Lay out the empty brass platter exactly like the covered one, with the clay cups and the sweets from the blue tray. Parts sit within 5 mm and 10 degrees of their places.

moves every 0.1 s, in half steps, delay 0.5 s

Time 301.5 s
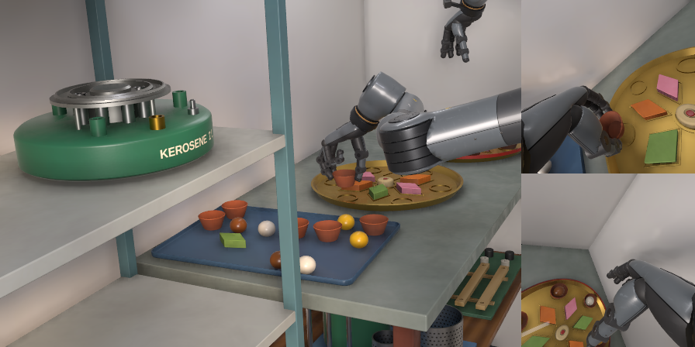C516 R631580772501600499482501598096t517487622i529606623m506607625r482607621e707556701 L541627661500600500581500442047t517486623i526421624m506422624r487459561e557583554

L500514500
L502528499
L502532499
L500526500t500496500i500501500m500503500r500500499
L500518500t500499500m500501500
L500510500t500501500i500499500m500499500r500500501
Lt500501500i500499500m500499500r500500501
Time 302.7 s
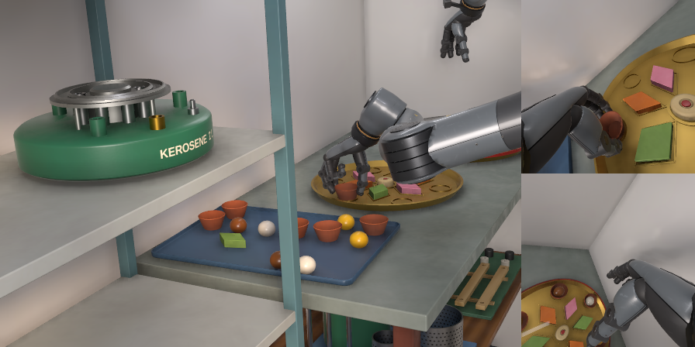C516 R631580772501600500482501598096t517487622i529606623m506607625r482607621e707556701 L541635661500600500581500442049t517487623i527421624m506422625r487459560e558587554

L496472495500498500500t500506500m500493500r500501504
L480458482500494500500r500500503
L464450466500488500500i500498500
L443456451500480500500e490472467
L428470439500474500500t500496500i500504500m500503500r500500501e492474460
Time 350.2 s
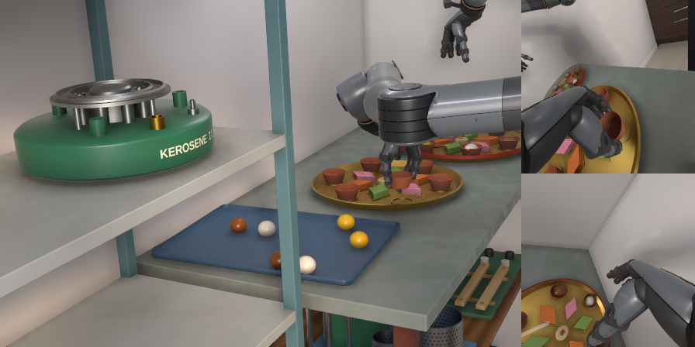C516 R631580772501600500482501598096t517487622i529606623m506607625r482607621e707556701 L570626648500600500418500443046t517487623i526424625m506425625r487459560e554569549

hold
L503514501e500500506
L506530504e501504508
L503534503
L500532500t501496500i500502500m500503499
L500520500t500499500i500501500m500501500
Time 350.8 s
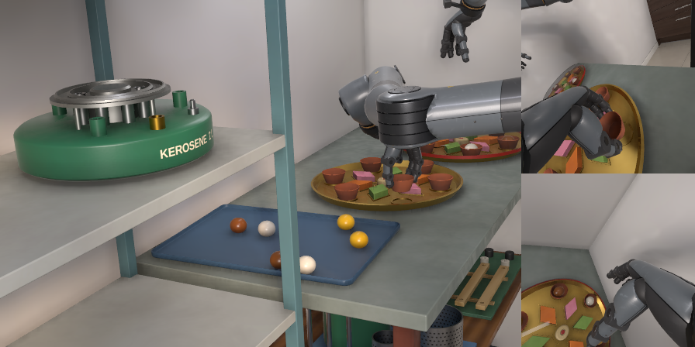C516 R631580772501600500482501598096t517487622i529606623m506607625r482607621e707556701 L570627648500600500418500443046t517487623i526424625m506425625r487459560e555570549

L502510499t500501500i500499500m500499500
Lt500501500i500498500m500498500
Li500499500m500499500
Lt500501500i500499500m500499500
Lt500504500i500496500m500496500
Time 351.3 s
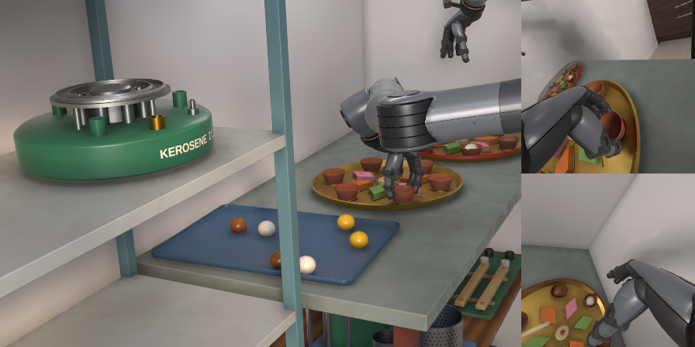C516 R630580772501600500482501598096t517487622i529606623m506607625r482607621e707556701 L571635649500600500418500443047t517488623i526424625m506425625r487459560e555572551

Lt500509500i501489500m500488500r500501503
Lt500507500m500488500r500501504
Lt500503500r500501505
Lr500500504
hold
L500498500
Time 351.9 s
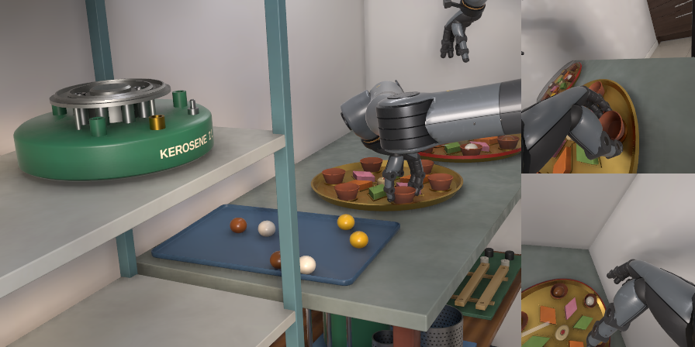C516 R631580772501600500482501598096t517487622i529606623m506607625r482607621e707556701 L571635649500600500418500443053t517490623i527420625m506422625r487459560e555573551

L500492500
L500484500
L500474500
L500466500
L500464500
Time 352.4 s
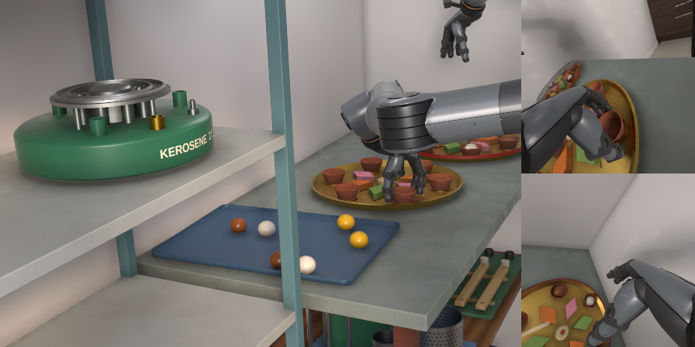C516 R631580772501600500482501598096t517487622i529606623m506607625r482607621e707556701 L571635649500600500418500443067t517495623i527412625m506411625r487460566e555573551

L500470500
L500482500
hold
hold
hold
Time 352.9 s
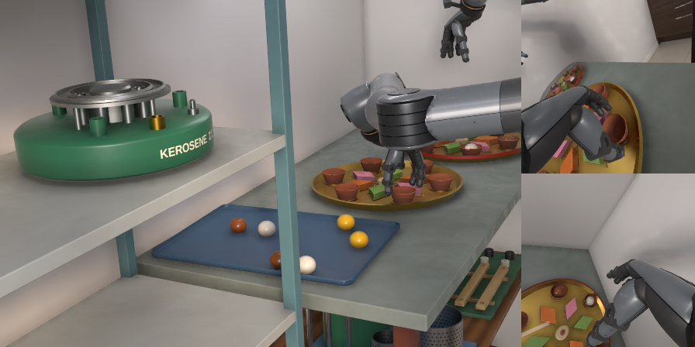C516 R631580772501600500482501598096t517487622i529606623m506607625r482607621e707556701 L571629649500600500418500443067t517495623i527412625m506411625r487460566e555570550

L500492500
L502484499
hold
L499496498
hold
hold
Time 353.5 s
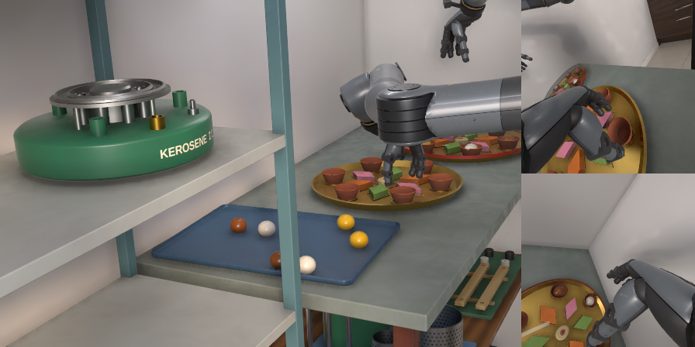C516 R631580772501600500482501598096t517487622i529606623m506607625r482607621e707556701 L571626649500600500418500443067t517495623i527412625m506411625r487460566e554569550

hold
Lt500502500i500497500m500505499
Lt500508500i501492500m500522491
Lt500514500i501487500m500537473
Lt500515499i501486499m500538460
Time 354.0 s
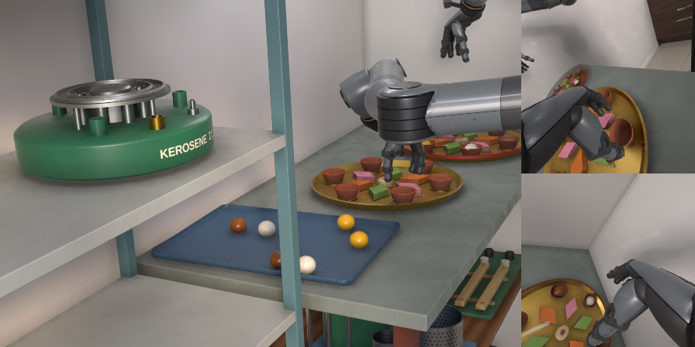C516 R631580772501600500482501598096t517487622i529606623m506607625r482607621e707556701 L571624649500600500418500443067t517495623i527412625m506411625r487460566e554568550

Lt500511498m500524461
Lm500509476
hold
Lm500500496
Lt500498501i500503501
L495494491t500492502i499508501
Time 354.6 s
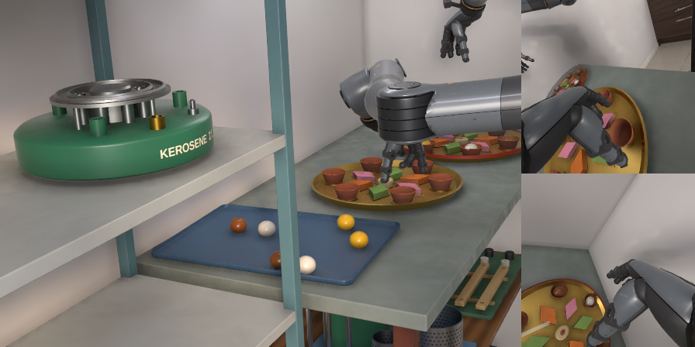C516 R631580772501600500482501598096t517487622i529606623m506607625r482607621e707556701 L571624649500600500418500443069t517509623i529396624m506452593r487460566e554568550

L487490477t500489502i499512501
L477492455t500489501i499511500e499484462
L463494435t500488500
L455494419t500490500i500505499
L450498410t500489500i499509500
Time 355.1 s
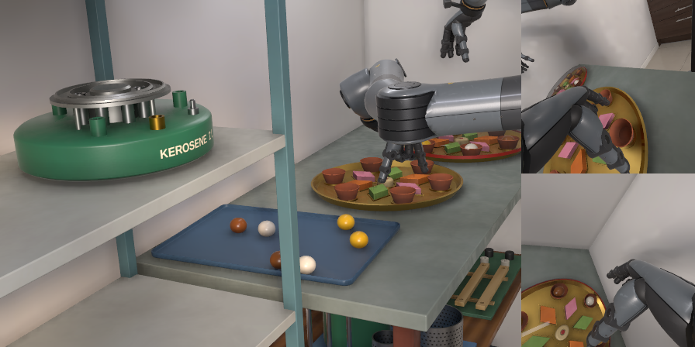C516 R631580772501600500482501598096t517487622i529606623m506607625r482607621e707556701 L571624649500600500418500443069t517512622i529398625m506456575r487460566e554568549

L448500406t500489500i499510500
L449500408t500491500i499510500
L446498407t500497500i500502500m500500499e521476435
L446500407t500502500i500502500m500501500e523474440
L448502406t500500499i500502500e523478447
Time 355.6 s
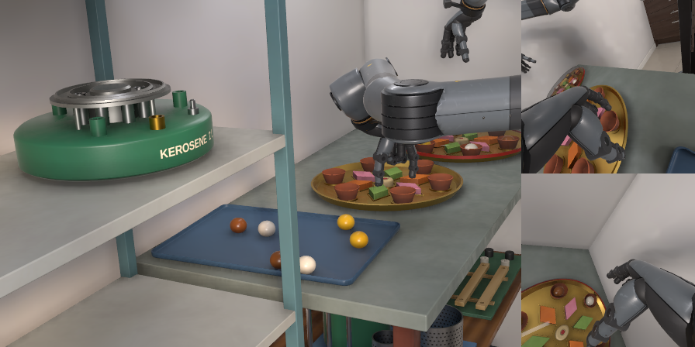C516 R631580772501600499482501598096t517487622i529606623m506607625r482607621e707556701 L562622633500600500418500443044t517495624i527412625m506456575r487460566e555565533

L450506410t500498500e522480456
L456512420t500498500i500505499e520488463
L466518438t500498500i500500499m500499500e513498476
L477518461e505502490
L489516483i500498500e501502497
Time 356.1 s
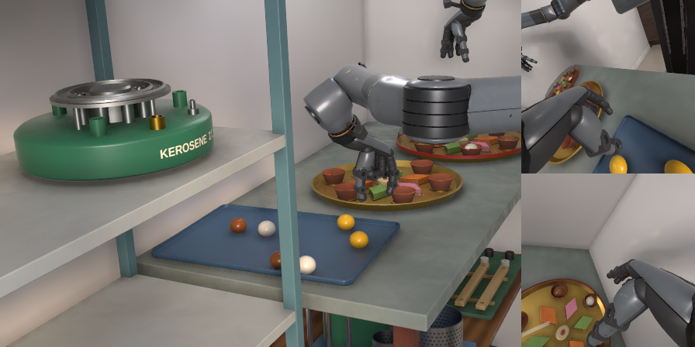C516 R631580772501600499482501598096t517487622i529606623m506607625r482607621e707556701 L548622607500600501418500443032t517487624i526421625m506456575r487460566e561559515

L495510493
hold
L500500500
hold
hold
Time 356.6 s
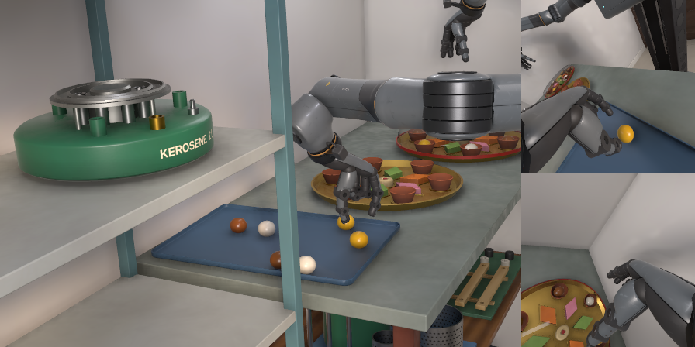C516 R631580772501600500482501598096t517487622i529606623m506607625r482607621e707556701 L539626590500600501418500443028t517484624i526424625m506456575r487460566e564558509

L500516500
L498532501
L498540501
L501538502t500497500i500502500
L502526499t500495500i500504500
L500510500i500504500
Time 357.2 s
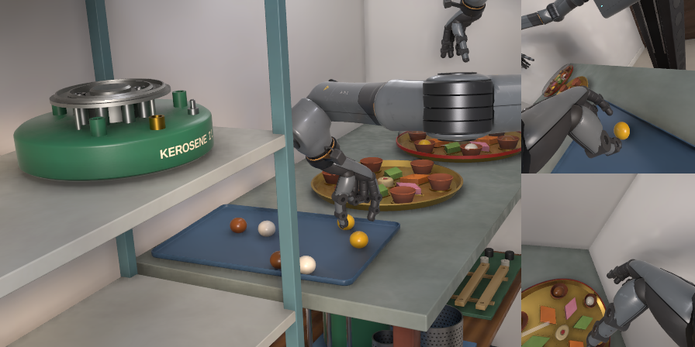C516 R631580772501600500482501598096t517487622i529606623m506607625r482607621e707556701 L538627590500600500418500443028t517484623i526423625m506456575r487460566e564558509

L500502500t500496500i500504500
Lt500496500i500504500
L500500500i500504500
Lt500496500i500504500
Lt500496500i500504500
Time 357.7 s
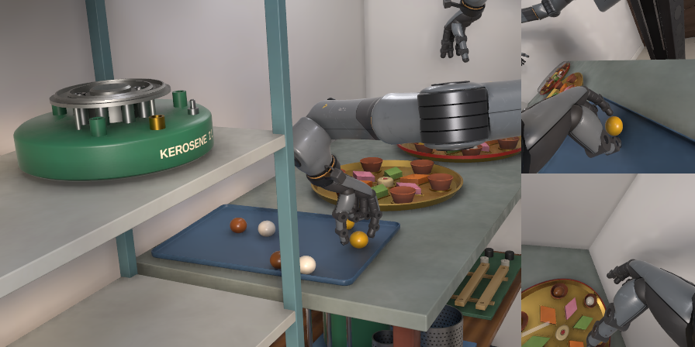C516 R631580772501600500482501598096t517487622i529606623m506607625r482607621e707556701 L538635590500600500418500443024t517481623i526426625m506456575r487460566e563562510

Lt500498500i500502500
Lt500497499i500503499m500500497r500500498
Lt500495499i499505499r500500497
Lm500500497
L500490500m500500497r500500497
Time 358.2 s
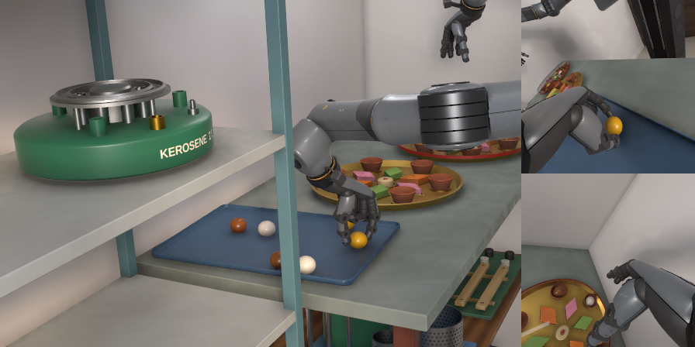C516 R631580772501600500482501598096t517487622i529606623m506607625r482607621e707556701 L538636590500600500418500443016t517477624i526431625m506456575r487460566e563562510

L501476504
L501456515
L501442532
L503442561
L504454586e475506554
L503474601e469514573
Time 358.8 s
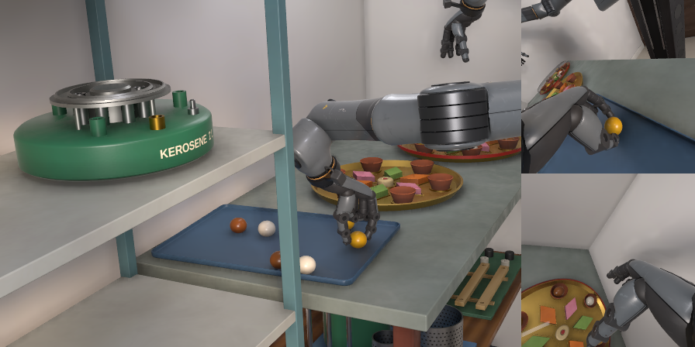C516 R631580772501600500482501598096t517487622i529606623m506607625r482607621e707556701 L538633590500600500418500443015t516476623i525432625m506456570r487460562e564561510

L503488607e471520583
L506496609e475522588
L506500609e483522592
L504500609e489514598
L504500609
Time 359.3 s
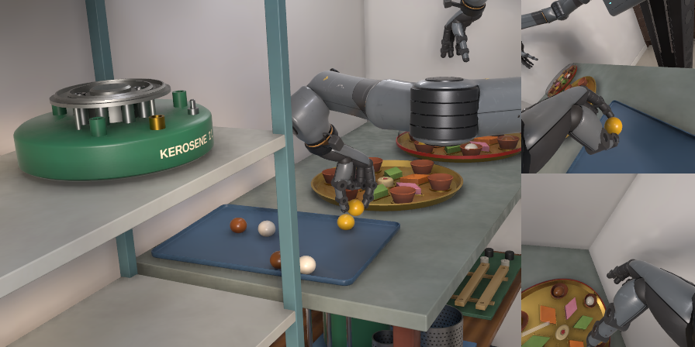C516 R631580772501600500482500598096t517487622i529606623m506607625r482607621e707556701 L538621605500600500418500443015t516475623i525433625m506456570r487460562e558562521

L504502609
L505504605
L504506592
L502510576t502497499m500500499r500499499
L501512549
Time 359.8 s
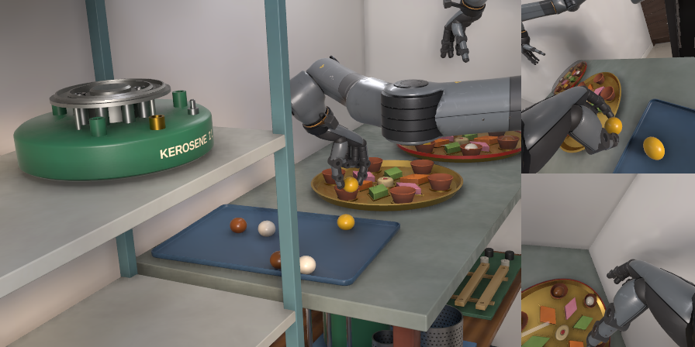C516 R631580772501600500482500598096t517487622i529606623m506607625r482607621e707556701 L540620638500600499418500443014t516475623i525433625m506456570r487460562e554567548

L501510525
L499506509
hold
hold
hold
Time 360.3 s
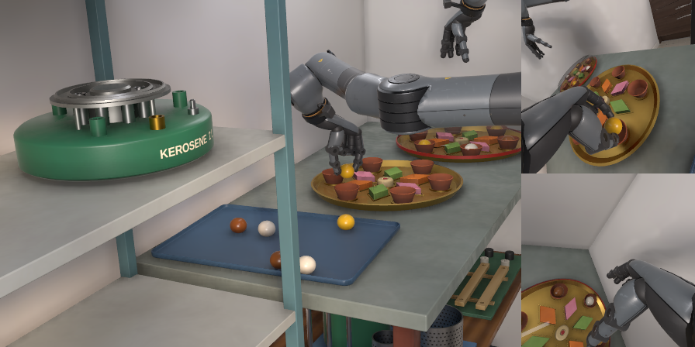C516 R631580772501600500482501598096t517487622i529606623m506607625r482607621e707556701 L541622661500600499418500443014t517475623i525433625m506456569r487459561e560569573

hold
L500514500
L502528499
L502532499
L500526500t500498500i500502499e501504508
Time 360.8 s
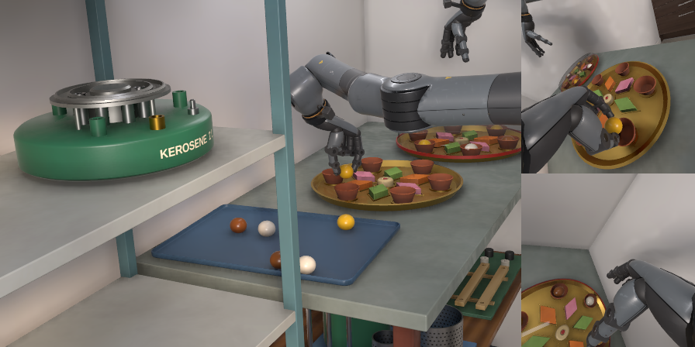C516 R631580772501600500482501598096t517487622i529606623m506607625r482607621e707556701 L541623662500600500418500443014t518475623i525433625m506456569r487459561e560569574

L500516500t500499500i500501500
L502508499500500500500t500501500i500499500
Lt500501500i500498500
L500498500t500502500i500498500
L500492500t500503500i500497500
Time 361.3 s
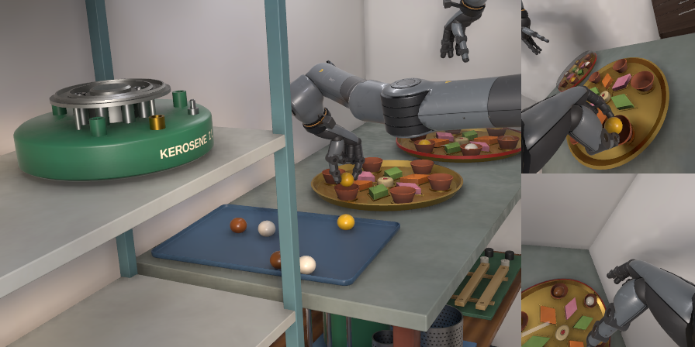C516 R630580772501600500482501598096t517487622i529606623m506607625r482607621e707556701 L541629662500600500418500443014t518475623i525433625m506456569r487459561e561572575

L500488500t500503500i500496500m500500501r500500501
L500482500t500503500m500500503r500501503
L500478500m500500504r500501504
L500480500i500499500m500500504r500501504
L500486500
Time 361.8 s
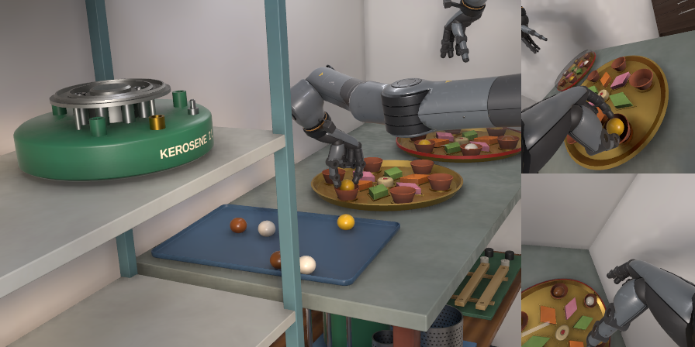C516 R631580772501600500482501598096t517487622i529606623m506607625r482607621e707556701 L541630662500600500418500443018t517477623i526430625m506456569r487459561e561572575

L500490500m500500502r500500502
L500494500t500501500
hold
hold
hold
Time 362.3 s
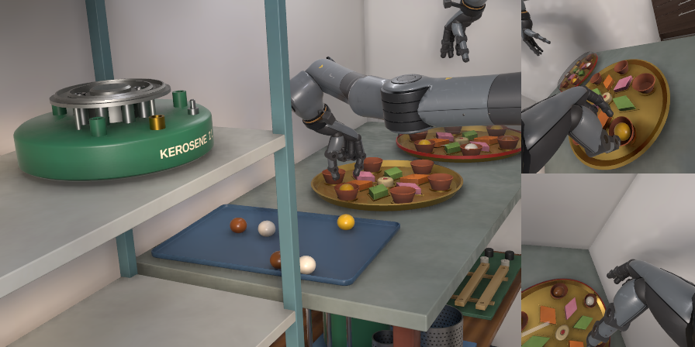C516 R631580772501600500482501598096t517487622i529606623m506607625r482607621e707556701 L541625662500600500418500443022t517480623i526427625m506456574r487460566e560570574

L492496490t499503500i500497500
L481494477
L464494460500494500500
L448496445500490500500
L434496431500484500500t500501500e482494447
L429498424500480500500e483488442
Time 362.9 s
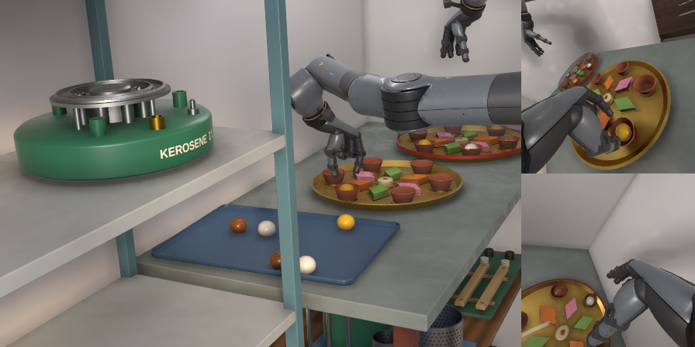C516 R631580772501600499482501598096t517487622i529606623m506607625r482607621e707556701 L540624662500600500418500443024t517481623i526426625m506456575r487460567e560569574

L425500419500478500500
L424498421500476500500
L424498421500476500500
L426500421500478500500
L426504421500478500500
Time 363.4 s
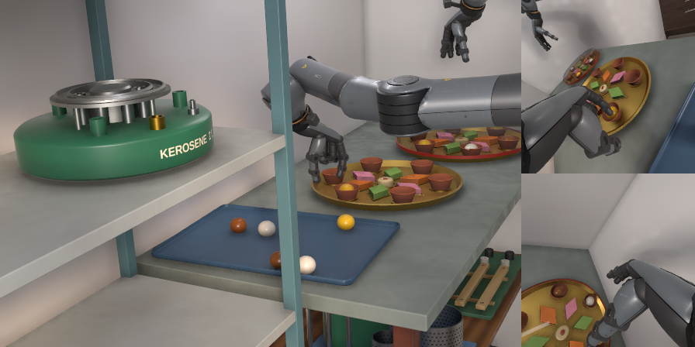C516 R631580772501600499482501598096t517487622i529606623m506607625r482607621e707556701 L526623646500600500425500434027t516484623i526424625m506456575r487460567e556568562

L427506423500478500500e498494484
L436510432498478501500
L448516447498478501500
L469520467500482500500
L486516484500486500500
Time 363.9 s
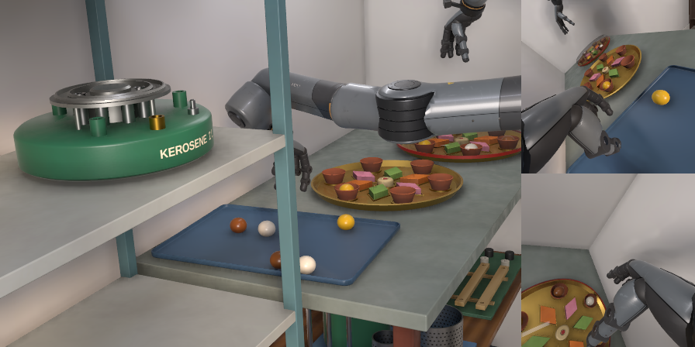C516 R631580772501600500482501598096t517487622i529606623m506607625r482607621e707556701 L505623624500600500441500419027t516484623i526424625m506456575r487460567e554569550

L496510495
hold
L501500502
hold
hold
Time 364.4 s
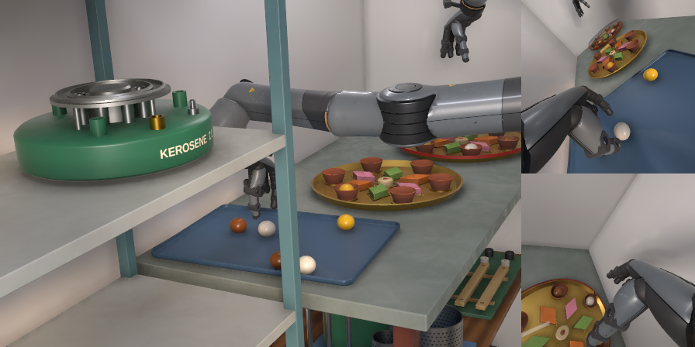C516 R630580772501600500482501598096t517487622i529606623m506607625r482607621e707556701 L493627612500600500457500410027t516484623i526424625m506456575r487460567e554569547

hold
L503512501
L503526503
L501536504
L501534502t501497500i500502500
L500522500t501495500i500505500
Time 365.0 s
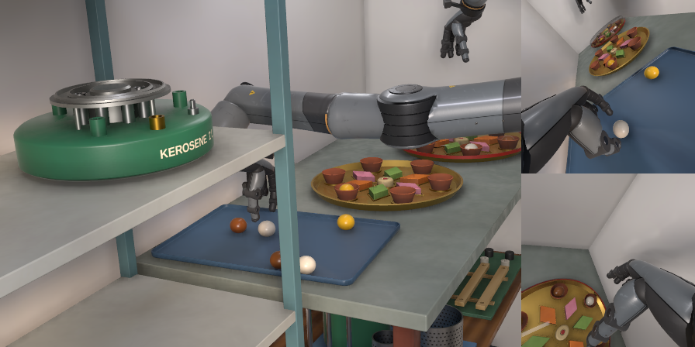C516 R631580772501600500482501598096t517487622i529606623m506607625r482607621e707556701 L493628612500600500457500410027t516484623i526424625m506456575r487460567e554569547

L500510500
L502504499t500496500i500505500
Lt500497500i500505500
Lt500497500
Lt500497500i500505500
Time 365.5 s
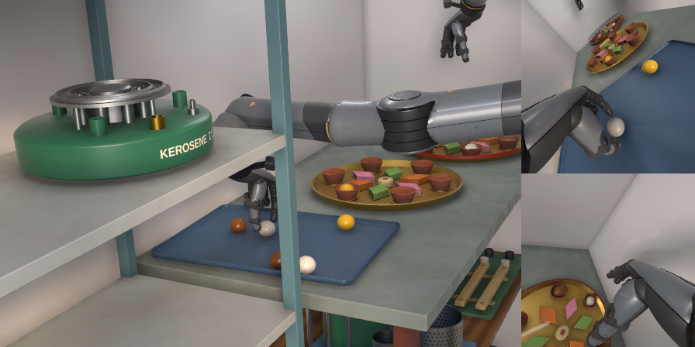C516 R630580772501600500482501598096t517487622i529606623m506607625r482607621e707556701 L494635613500600500457500410026t517483623i526425625m506456575r487460567e555573549

Lt499500500i500501500
Lt500498500i500503499m500500498r500500498
Lm500500497r500500497
Lt501495499i500504499
L500498500m500500497r500500497
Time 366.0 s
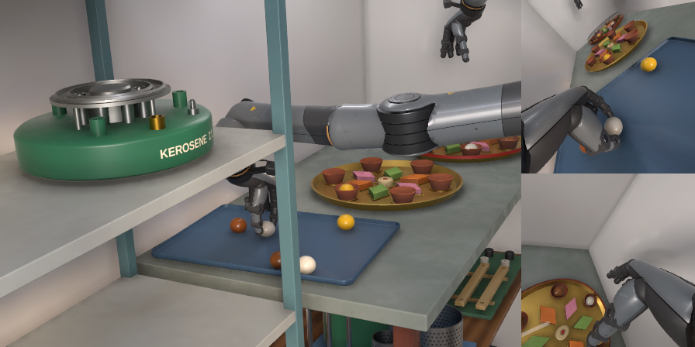C516 R631580772501600500482501598096t517487622i529606623m506607625r482607621e707556701 L494636613500600500457500410018t517478623i525431625m506456575r487460567e555573549

L500490500m500500497
L503476501r500499498
L515458507500496500500
L531444514500492500500e498466448
L557446526500488500500
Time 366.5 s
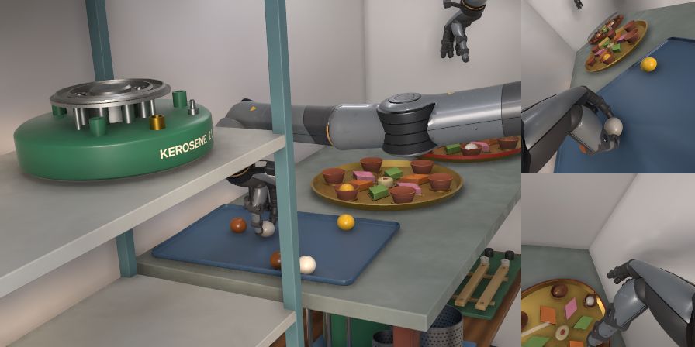C516 R631580772501600500482501598096t517487622i529606623m506607625r482607621e707556701 L494636613500600500457500410017t517477623i525433625m506456572r487460564e555573549

L580458537500484500500
L592478543502484499500
L598490545502484499500
L598498547502484499500e507480468
L598498547502482499500e505480479
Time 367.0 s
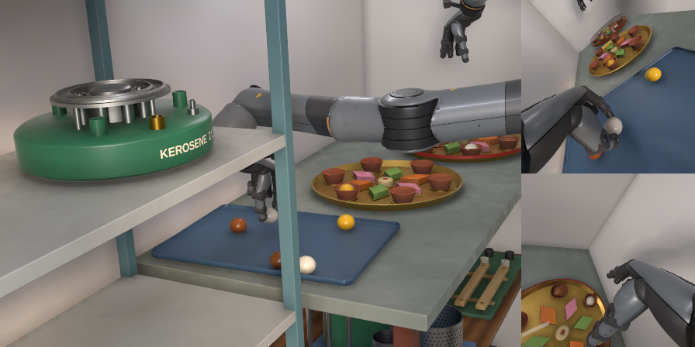C516 R630580772501600499482501598096t517487622i529606623m506607625r482607621e707556701 L498626615500600500461499408015t517476623i525433625m506456569r487459562e555567538

L598498547499482498500e504484488
L598498547499484498500e502486495
L598500547502484499500e500490504
L598502545502482499500
L598500545502482499500
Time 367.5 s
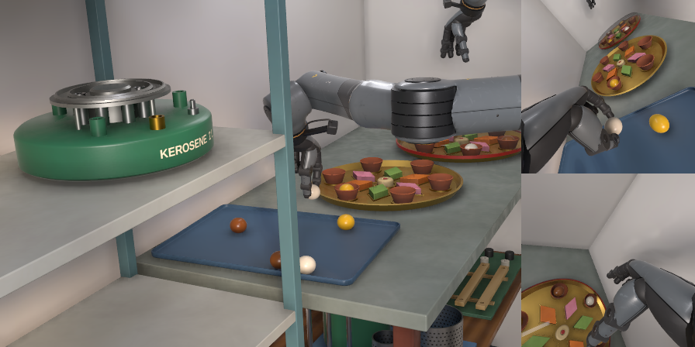C516 R631580772501600499482501598096t517487622i529606623m506607625r482607621e707556701 L526622628500600500478500402015t517476623i525433625m506456569r487459562e557561526

L595502544500482500500
L585506539500482500500
L567508533502484499500
L544512522501486497500
L523512511501490497500
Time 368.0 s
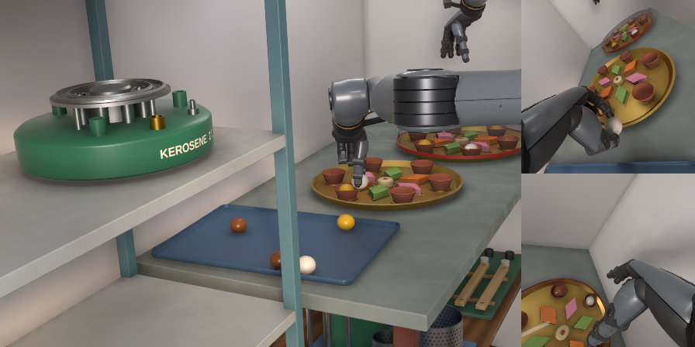C516 R631580772501600499482501598096t517487622i529606623m506607625r482607621e707556701 L550622639500600500492500400015t517476623i525433625m506456569r487459562e557559528

L510506503
hold
hold
hold
hold
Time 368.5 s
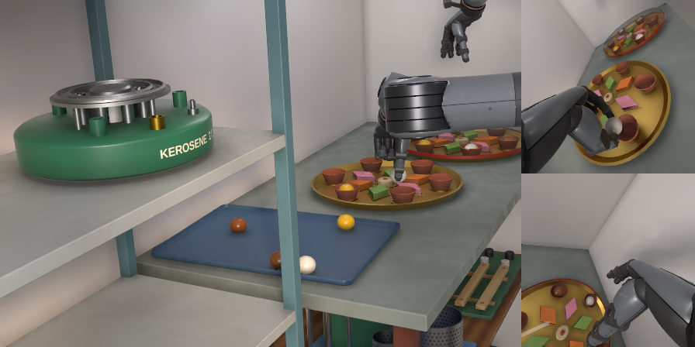C516 R631580772501600499482501598096t517487622i529606623m506607625r482607621e707556701 L569624648500600500507500400015t517476623i525433625m506456569r487459562e555564535

hold
hold
L497502499
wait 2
L500498500499500503500
hold
L502502499500500500500
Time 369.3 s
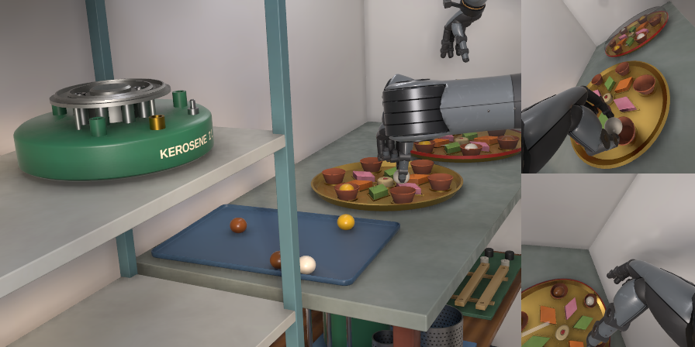C516 R631580772501600500482501598096t517487622i529606623m506607625r482607621e707556701 L569624648501600500508500400015t517476623i525433625m506456569r487459562e555564535

L503512501
L503522503
L503524503e499510509
L503522501t501498500e500506504
L503516501t500499500i500501500
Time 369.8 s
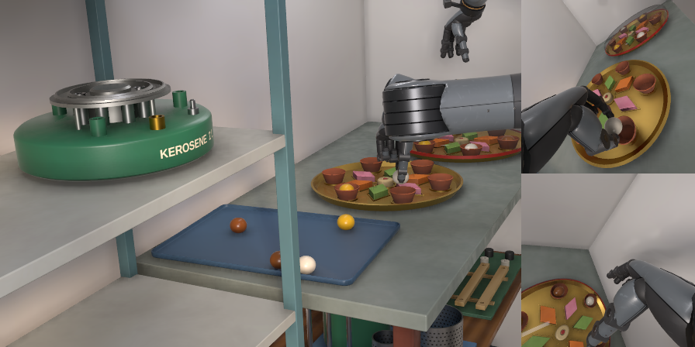C516 R631580772501600500482501598096t517487622i529606623m506607625r482607621e707556701 L569624648500600500508500400015t517476623i525433625m506456569r487459562e555565535

L500508500t500501500i500499500
Lt500501500i500498500
Lt500502500i500498500
L500494500t500503500i500497500
L500486500i500496500m500500502r500500502
